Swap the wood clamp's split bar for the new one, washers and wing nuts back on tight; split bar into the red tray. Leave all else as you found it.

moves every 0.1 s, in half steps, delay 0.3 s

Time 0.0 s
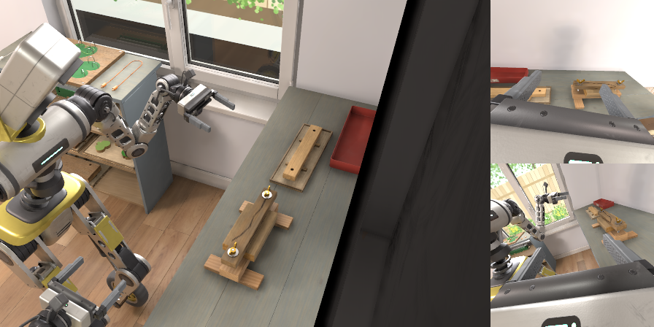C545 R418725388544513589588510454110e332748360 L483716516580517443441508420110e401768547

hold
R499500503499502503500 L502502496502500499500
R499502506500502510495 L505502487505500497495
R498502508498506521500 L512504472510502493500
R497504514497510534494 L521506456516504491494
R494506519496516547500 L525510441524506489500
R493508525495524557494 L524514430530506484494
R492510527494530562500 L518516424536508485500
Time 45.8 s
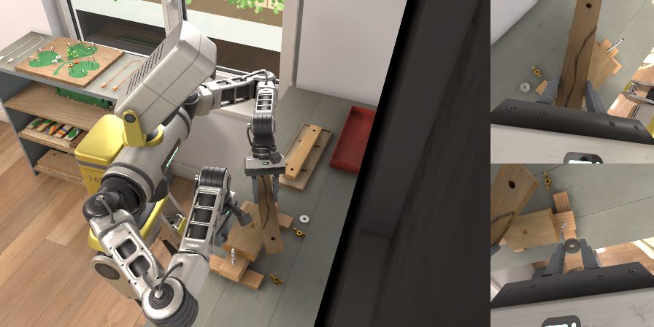C545 R484737419504600501457503410029e465693349 L515746458507585447401498484045e514714557

L533498523497432502500
L533498523498432501500e518500473
L531500524498432501500e519498465
L530500526498432501500e519502460
L528500527498432501500e519500460
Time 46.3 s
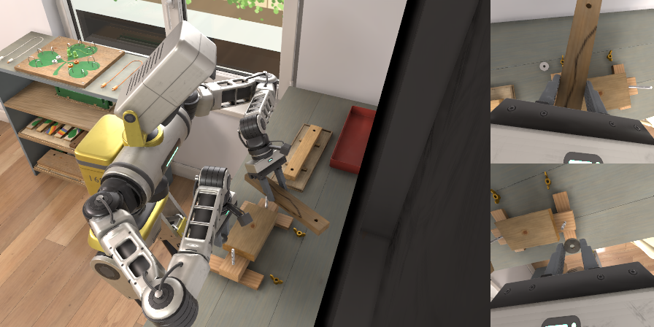C545 R484737419504600501457503410029e465693349 L525746464537585462432497427045e516714554

L527500525498432501500e520482462
L525498526499432498500e521460466
L524498527499432498500e518446470
L523498526497432499500e515444473
Re500500500 L523498526497432499500e511446470
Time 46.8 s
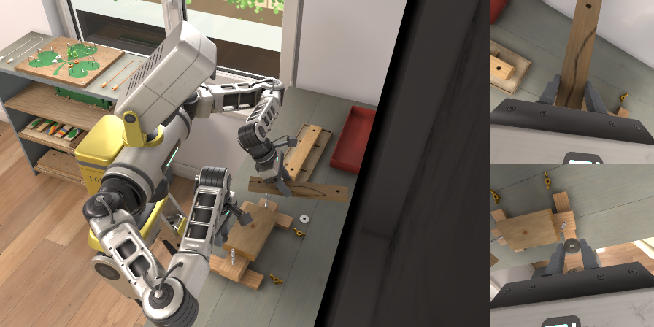C545 R484737419504600501457503410029e465693349 L533746471552585492492495400045e521713544

L521500527499432498500e508448470
L521498527499432498500e505448472
L526498531499432498500e500444476
L534498535499434498500e497448485
L556498549499446498500e489446502
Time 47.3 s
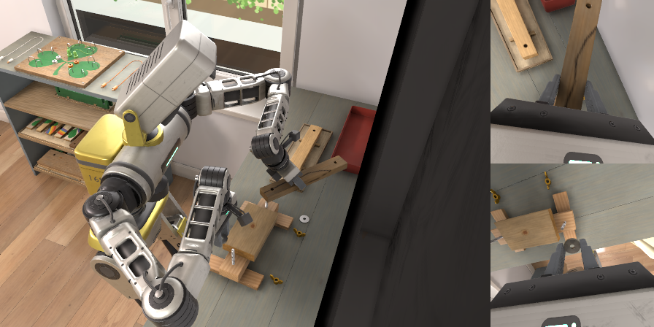C545 R484737419504600501457503410029e465693349 L540746478547585525555494417045e525698536

L577500566499462498500e486458519
L585506575499480498500e487484533
L588516575
L587528574502500499500
L580536571
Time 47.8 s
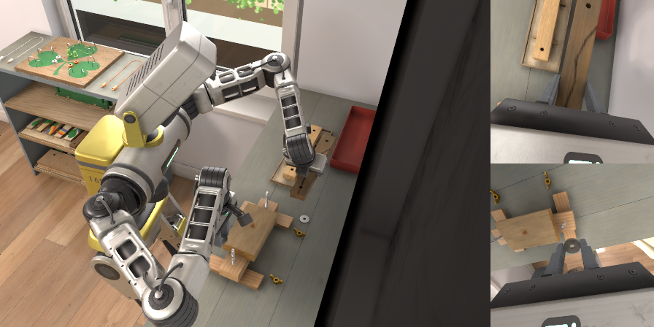C545 R484737419504600501457503410029e465693349 L553746491527585545591493458045e523685535

L568538560
L556532546
L538522530
L521514517
L510506508
